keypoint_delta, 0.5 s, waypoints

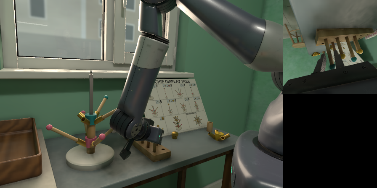R 63 275 649, 42 50 76, -87 0 49, 27. Camera 357, 1 17 99, 100 -5 0

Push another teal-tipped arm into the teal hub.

R502510503476501513523501486
